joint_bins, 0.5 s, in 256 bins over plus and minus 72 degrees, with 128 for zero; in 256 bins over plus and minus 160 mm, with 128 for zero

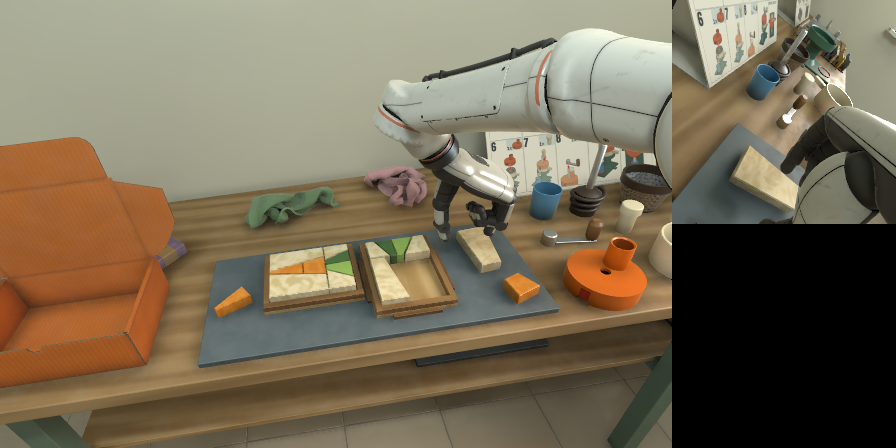R joints -28 14 98 -65 98 87, 566 119 82, 0 1 -100, 19 -98 -1, 40, tips 21 24 177, 21 109 179, 9 62 105, -14 57 94, -31 55 85. Torso joints 340. Base. Camera -57 293 571, 80 10 -59, 6 -99 -8

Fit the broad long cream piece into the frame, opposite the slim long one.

133 130 129 128 124 129 75 128 128 128 128 128 128 128 128 128 128 128 128 128 128 128 128 128 128 128
